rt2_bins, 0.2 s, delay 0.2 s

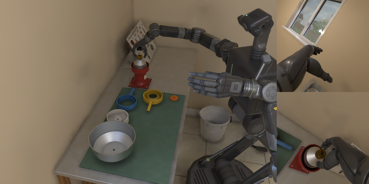R 495 -575 228, -1 0 -100, 89 -46 -1, 54, tips 15 12 124, 24 81 126, 6 81 126, -10 40 66, -21 39 60. L 414 308 602, 66 -75 -10, -72 -59 -36, 96, tips 15 12 123, 21 -106 124, 4 -106 125, -13 -107 122, -28 -104 102. Base. Camera 718 999 1064, -10 -80 -59, -99 15 -3

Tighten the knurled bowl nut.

0 128 128 128 128 128 199 110 128 128 128 128 128 128 128 128 128 128 128 128 128 128 128 129 128 128 128 128 128 0 128 128 128 128 128 128 128 128 128 128 128 128 128 128 128 128 128 128
